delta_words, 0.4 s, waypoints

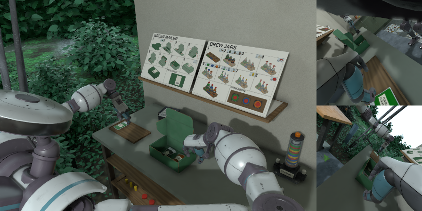R 117 777 931, 4 97 24, -74 -13 66, 25, tips 21 27 153, 22 89 155, 9 55 93. L -280 838 1406, 11 99 8, -68 1 73, 40, tips 22 -16 146, 22 -100 148, 9 -54 93. Camera 918, -3 46 89, 100 7 0

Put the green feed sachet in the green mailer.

R right 0 tipaway 0 open 1t500500500i500501500m500500500 L left 38 down 31 away 55 tipleft 1 open 1t499500500i500499500m500500500
